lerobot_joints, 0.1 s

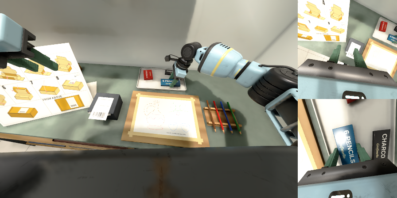R joints 104 28 -85 69 91 -76 -47, 619 -151 18, 2 26 -97, 100 -8 0, 55. L joints 146 64 -83 133 97 -99 73, 407 273 303, 45 5 -89, 8 -100 -2, 40. Torso joints 413. Base. Head -1 55. Camera 182 -2 468, 57 -1 -82, -2 -100 0
{"right_j1.pos": 104.3, "right_j2.pos": 28.0, "right_j3.pos": -84.8, "right_j4.pos": 68.9, "right_j5.pos": 91.2, "right_j6.pos": -75.6, "right_j7.pos": -46.6, "right_grip.pos": 50, "left_j1.pos": 146.2, "left_j2.pos": 63.8, "left_j3.pos": -83.5, "left_j4.pos": 132.8, "left_j5.pos": 96.7, "left_j6.pos": -99.0, "left_j7.pos": 72.9, "left_grip.pos": 36, "t1.pos": 413.1, "forward.pos": 0.0, "left.pos": 0.0, "turn_left.pos": 0.0, "pan.pos": -1.2, "tilt.pos": 55.4}

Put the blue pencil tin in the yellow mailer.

{"right_j1.pos": 106.7, "right_j2.pos": 28.8, "right_j3.pos": -83.3, "right_j4.pos": 70.9, "right_j5.pos": 92.0, "right_j6.pos": -78.7, "right_j7.pos": -45.0, "right_grip.pos": 47, "left_j1.pos": 146.2, "left_j2.pos": 63.9, "left_j3.pos": -83.4, "left_j4.pos": 132.9, "left_j5.pos": 96.8, "left_j6.pos": -99.0, "left_j7.pos": 72.9, "left_grip.pos": 70, "t1.pos": 413.1, "forward.pos": 0.2, "left.pos": -0.1, "turn_left.pos": 0.0, "pan.pos": -1.3, "tilt.pos": 55.3}
